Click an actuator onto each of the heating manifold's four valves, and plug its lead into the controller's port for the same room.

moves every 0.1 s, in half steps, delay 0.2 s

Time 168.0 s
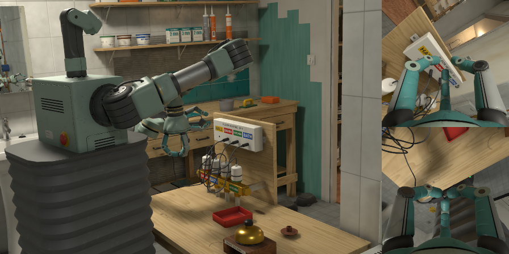C512 R487601626505600501458503409011t500485632i511506631m488506631e533517584 L511585691591500542500400500026t500521647i518489647m482489647e402595707

R596444598492400495500
R605472611495402494500
R608490618495406494500
R605502613495416494500 L496492480498506498500
R597504607495426494500 L490482453495514494500
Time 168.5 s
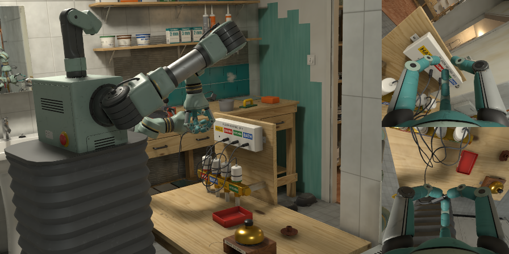C512 R507588645507600501528499404011t500485632i511506631m488506631e527504582 L511585691591500542500400500026t500521647i518489647m482489647e402595707

R579504585497444494500 L485472414487526487500
R557502563498462496500 L480466386481534482500
R533500535500478498500 L486482378483532483500e512522481
Rt500503498i498498498m503497498 L497506391489522487500
Ri498499499 L511528421
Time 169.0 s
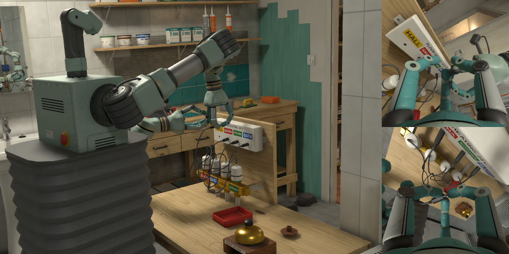C512 R525588665510600502566495425011t500485631i511506631m488506631e524510595 L509581677596496529493401508026t500521647i518489647m483489647e402596706

L519538447498504498500
L520534472500502500500
L521522488
L514510495
hold
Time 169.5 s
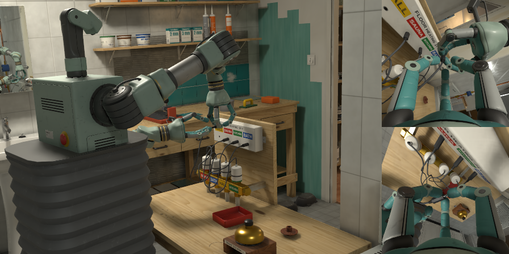C512 R526589666510600502568495427012t500485632i511506631m488506632e524511597 L512587663597493523490401512026t500521647i518489647m482489647e406603699

hold
hold
L506496504500502496500t500498500i499501499m501501499
L513498507502504494500t500494498i492505496m508505496
L517500511503506492500t500497500i497502500m503502500
L515500507503506492500t500495498i494504497m507504497
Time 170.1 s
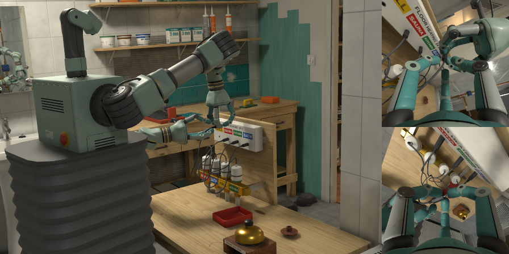C512 R526589666510599502568495427012t500485632i511506632m488506632e524511596 L513588663597492522490401512025t500520646i518490647m483490647e407603698

L510500505t500488495i486508492m514508492
Lt500498499i498501499m502502499
Lt500495498i493504497m507504497
Lt500504502i504497503m497498502
Lt500495498i494503497m507504496
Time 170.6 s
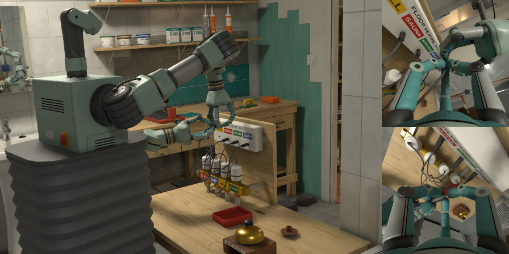C512 R526589666510599502568495427012t500485632i511507632m488506632e524511596 L516588665597488519486402511003t500511643i508496642m492496643e407602699

L498496500t500487493i485509490m516509489
Lt500489495i487507492m513507492
Lt500491496
R498498498 Lt500491495
Ri498497499 Lt500490495i488507492m513508492
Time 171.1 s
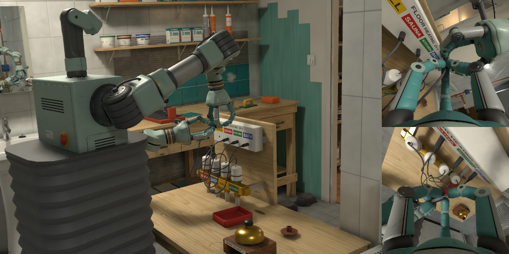C512 R526589666510600502568495427012t500485632i511507632m488506632e524511597 L516588665598488519486402511001t500510644i507496643m493496643e407602700

Li487508492
Lt500489494m514508491
Li486508491m515509490
Lt500488493i485509490m516509489
Rt500502499i499499499m502499499
Rt500501500i499500500m501500500
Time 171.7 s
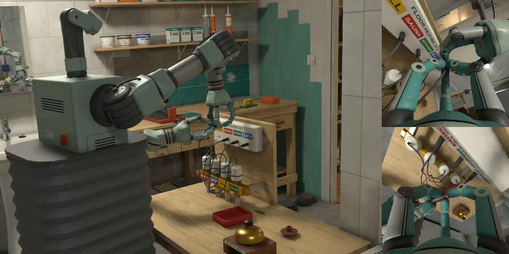C512 R526589666510600502568495427012t500485632i512506632m488506632e524511597 L516588665598488519486402511001t500510644i507496643m493496643e407602700

Rt500498500i501501500m499501500
Rt500497500i503501500m497501500
Rt500496500i504502500m496502500
Rt500494500i506504500m495503500
Rt500495500m496503500
Rt500498500
Rm498501501
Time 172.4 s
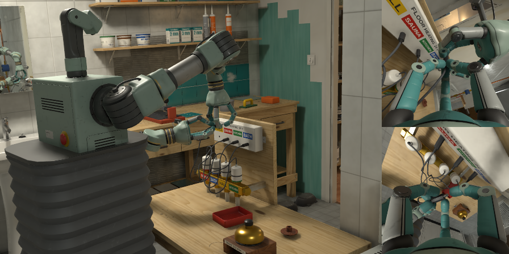C512 R526589666510600502568495427024t500478632i517509632m483509632e524511597 L516588665597488519486402511001t500510644i506496643m493496643e407602700

Rm499501501
R498482498t500501501
R498456498
R499420490t500498500i502502500m498501500 L495500510502496500500
R500392476 L488504529504490504500
R505402444500500502500t500498500m498501500 L479510560505478508500
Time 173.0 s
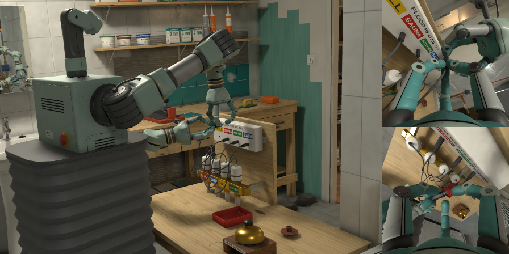C512 R526585666510600502568495427028t500478633i519511632m481511633e524510596 L516588665597488519486402511001t500510644i506496643m493496643e407602700

R508444404497500508500 L471516586507466515500
R513492375497500514500 L469526604508458519500
R517524367497500516500 L473538608510452521500t500490495i488507492m513507492
R516532387497500514500 L482552595508456519500e493514491
R511530415 L494568570507466515500
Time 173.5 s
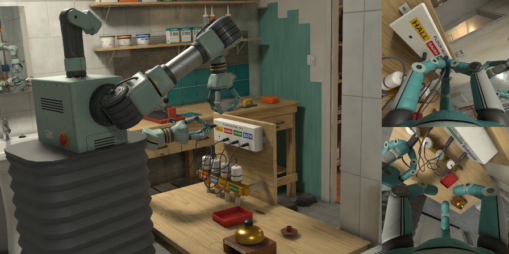C512 R527572654507600502568497427033t500476633i521512632m479512633e525501582 L512591678594493534491401506001t500510644i506496643m493496643e402603701

R504518448498500506500 L502568544503478508500t500488493i486509490m516509489
R498508474 L504556524
L503536510
hold
hold
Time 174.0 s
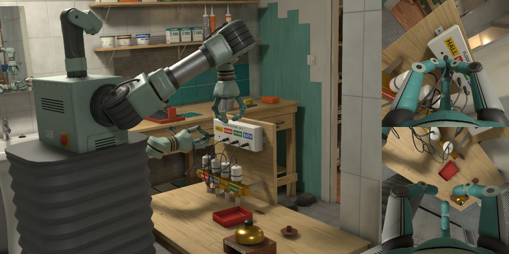C512 R530577636499600500568501427033t500476633i521512632m479512633e531504567 L511605693584500554500400500001t500510644i507496643m493496643e401606698

hold
L498498498
hold
hold
hold
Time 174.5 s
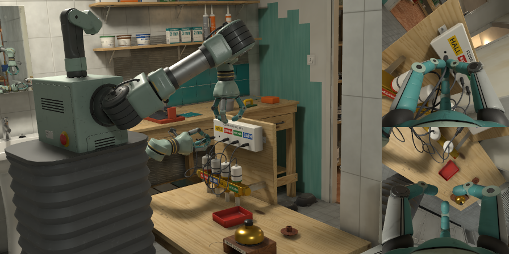C512 R530578636499600500568500427033t500476633i521512632m479512633e532504567 L511606694584500555500400500001t500510644i507496643m493496643e401607697

hold
hold
hold
hold
L505498506
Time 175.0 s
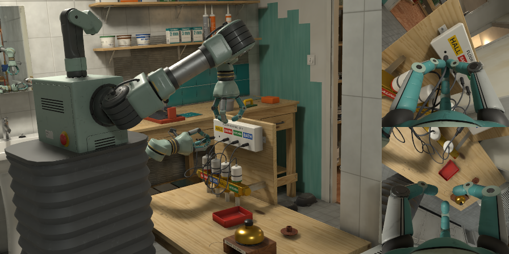C512 R530578636499600500568500427033t500476633i521512632m479512633e531504567 L511606694584500554500400500001t500510644i507496643m493496643e401607697

L515498515502498498500
L522498520
L525498518
L525498516
L523498514
L515496511t500487493i484509489m517510489
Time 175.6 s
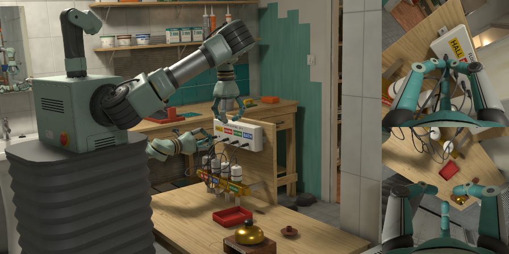C512 R530578636499600500568500427033t500476633i521512632m479512633e531504567 L515607696583499555499400499001t500510644i507496643m493496643e404606697

Lt500485491i482510487m519511486
Lt500484491i481511486m520511485
hold
hold
L507496507
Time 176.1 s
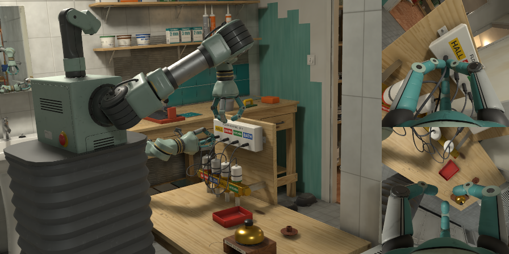C512 R529577636500600500568500427033t500476633i521512632m479512633e531504567 L517607697583499555499400499001t500510644i506496643m493496643e405606697

hold
hold
hold
L507496507
L513496511
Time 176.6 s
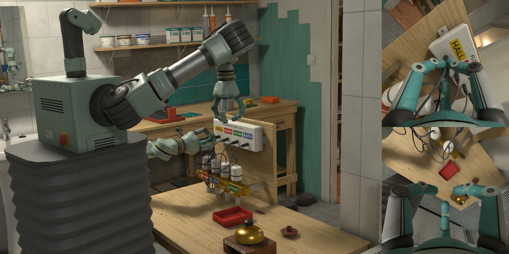C512 R529577636499600500568500427033t500476633i521512632m479512633e532504567 L517607698583499555499400499001t500509644i506496643m493496643e406605697

L519496514
L523496516t500486492i483510488m518510487
L523496518t500490495i488507493m513507492
L523496518t500494497i493504496m508504496
Lt500498499i498501500m503501499
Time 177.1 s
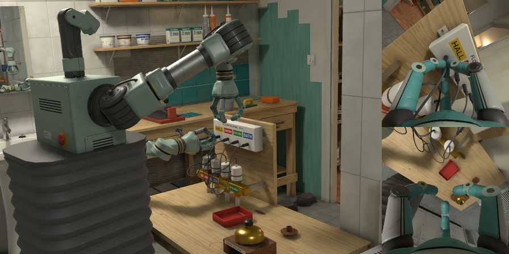C512 R528577636500600500568500427033t500476633i521512632m479512633e531504567 L518607698584499555499400499001t500510644i507496643m493497643e406605697

Li499500501m502500501
hold
hold
hold
L507496507
L496498500
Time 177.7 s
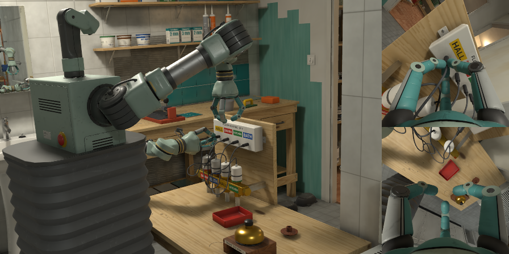C512 R529577636500600500568500427033t500476633i521512632m479512633e532505568 L518607698583499555499400499002t500512645i507497642m493497644e407605697

L494498498
Lt500497499
Lt500496499i497501499m503502499
Lt500495499i496502498m504503498
Lt500494498i494503497m505503497
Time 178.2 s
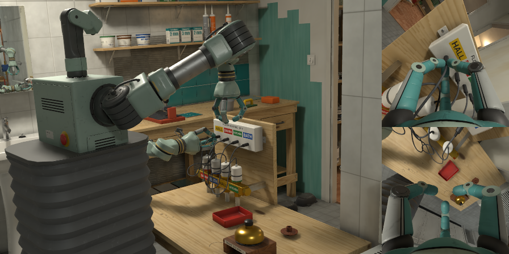C512 R530578636499600500568500427033t500476633i521512632m479512633e532504567 L518607698583499555499400499003t500512645i508496644m493496644e406606697

Lt500493497i493504497m507504496
Lt500492496i492505496m508505495
L500498502t500491496i491505495m509506494
L506498504t500490495i490506493m510507493
L509498507t500489495i489506493m512507493
L515496511t500488494i488507492m513508492
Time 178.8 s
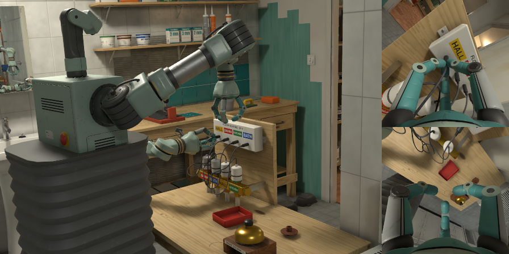C512 R530577636499600500568500427033t500476633i521512632m479512633e532504567 L518607698583499555499400499002t500511646i507496644m493496644e405606697

L519496514m513508491
L523496516t500487493i486508491m514509490
L525496518t500486493i485509490m515509490
L525496518t500485492i484509489m516510489
Li483510488m517510488
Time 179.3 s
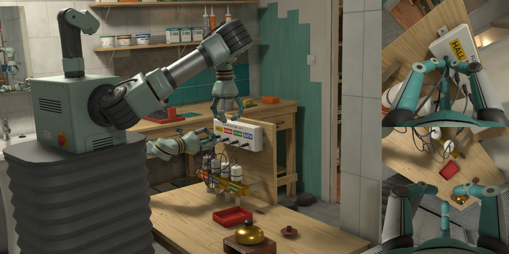C512 R528577636500600500568500427033t500476633i521512632m479512633e531504567 L518607698584499555499400499001t500511645i507496644m494496644e406605697

Lt500484491i482510488m518511488
Lt500483491i481511487m519511487
Lt500482490i480511486m519512486
L523496516t500482489i480512485m520512485
L509496509t500481489i479512484m521513484
L498498500e498496506
L496498498e496496506
L496498498e498496504
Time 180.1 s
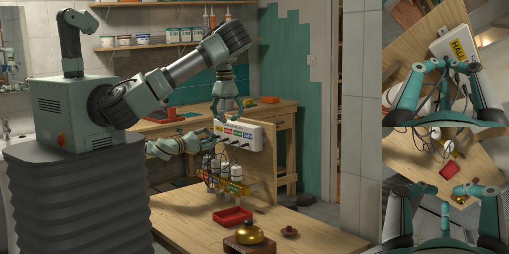C512 R529577636500600500568500427033t500476633i521512632m479512633e532505568 L518607698584499555499400499001t500510645i507496644m494496644e407605697

hold
hold
hold
hold
Rt500492500i507504500m493504500 L502496502t500488493i486509490m514509490
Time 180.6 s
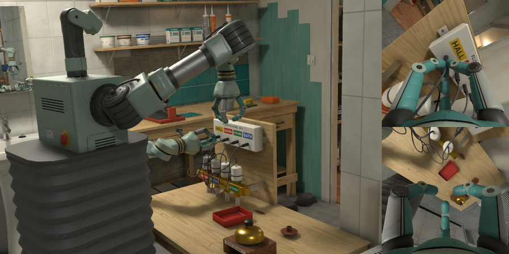C512 R530578636499600500568500427033t500476633i521512632m479512633e532504567 L518607698583499555499400499001t500510645i507496644m494495644e406605697

Rt500489505i514508510m486508510 L504496502i486509491
Rt500486510i514507511 Lt500493496i492505494m508506494
Rm492505508 Lt500503500i502499500m497500500
Lt500510501i510495502m489495502
Lt500510502i512494503m488494503
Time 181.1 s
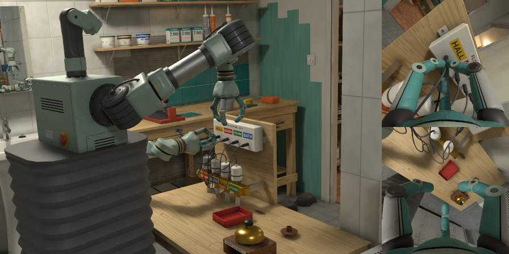C512 R529577636499600500568500427058t500464638i533519641m467519641e532504567 L518607698583499555499400499002t500510645i507495644m494495644e406605697

Lt500509501m490495502
Rt500499500 L498498500t500503501i504498501m496498501
hold
L492496495t500499500
L473494484
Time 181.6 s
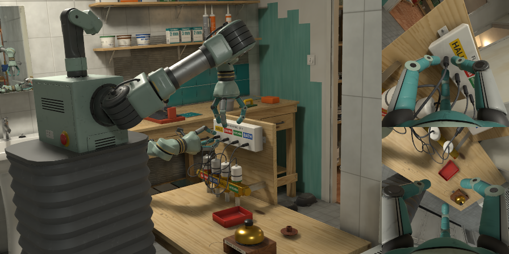C512 R530578636499600500568500427066t500460643i536520643m465521644e532504567 L519607699583499555499400499026t500521646i518490646m482490647e406605697

L450484470t500504500i503498500m497498500
L437446461t500512500i511494500m490494500
L437402463t500520500i517490500m483490500
L440372473t500515500
L445366485e500468528
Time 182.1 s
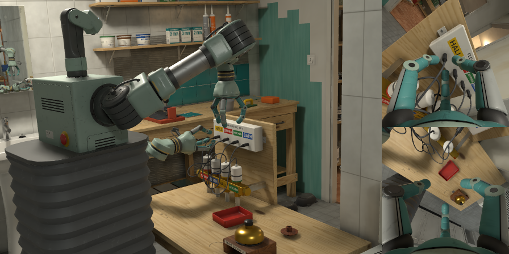C512 R530578636499600500568500427066t500459643i536520643m465521644e532504567 L513605695583499555500400499035t500526647i521488647m478488647e402606697

L452390494
L464420499
L476456500
L488478499
hold
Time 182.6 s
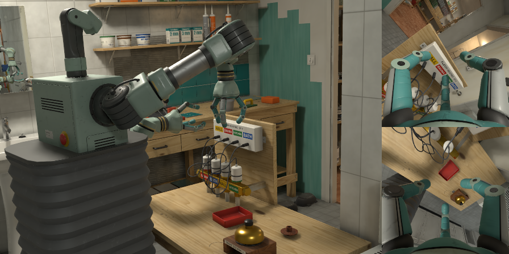C512 R529577636499600500568500427066t500459643i536520643m465521644e532504567 L503583691584499555500400499066t500541647i535480647m465480647e401602702

hold
hold
hold
hold
hold
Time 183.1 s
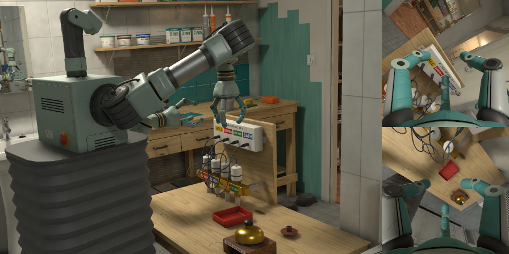C512 R529578636499600500568500427066t500459643i536520643m465521644e532504567 L501579692583499555499400499066t500541647i536479647m464479647e401601702

hold
hold
hold
hold
hold
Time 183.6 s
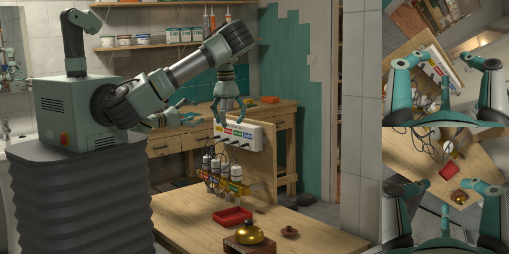C512 R529578636499600500568500427066t500459643i536520643m465521644e532504567 L501579692583499555499400499066t500541647i536479647m464479647e401601702

done
